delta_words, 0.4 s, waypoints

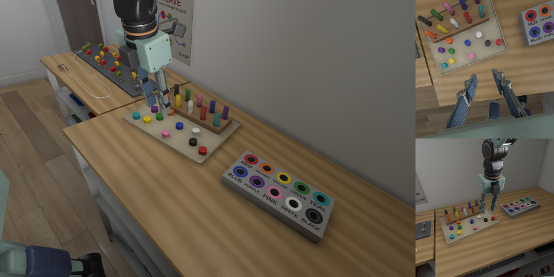R -96 318 491, 10 98 17, 77 3 -64, 43. Base. Camera 517, 7 65 76, 99 -10 0

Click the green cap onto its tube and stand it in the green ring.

R left 26 down 71 away 131 tipaway 5 ccw 13 tipright 5 B500500500
